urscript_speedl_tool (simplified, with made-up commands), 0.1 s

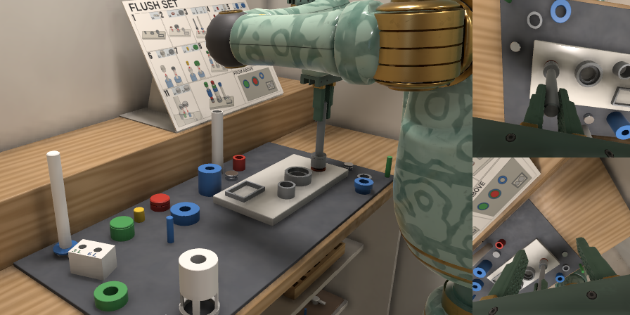R 181 184 1250, 0 100 0, 91 0 42, 68. L 190 324 1051, 0 100 0, -69 0 -72, 17. Base. Camera 483, 0 38 93, 100 -1 0

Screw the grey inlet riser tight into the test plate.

right: speedl(in_tool([0.000, 0.000, 0.000, 0.00, 0.00, 0.00]), a=5)
right: rq_move(97)
left: speedl(in_tool([0.006, -0.003, 0.001, -0.03, 0.03, 1.90]), a=5)
left: rq_move(255)
set_base([0.000, 0.000, 0.00])
